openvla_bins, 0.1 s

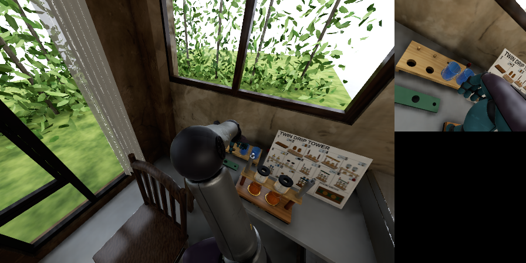R 216 100 755, -1 79 61, 76 -39 52, 59, tips 15 13 124, 21 86 125, 4 87 125, -13 87 121, -27 88 110. Base. Camera 1529, 0 -79 -62

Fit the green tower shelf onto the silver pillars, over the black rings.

123 132 145 128 122 123 172 128 128 128 128 128 128 128 128 128 128 128 128 128 128 128 128 128 128
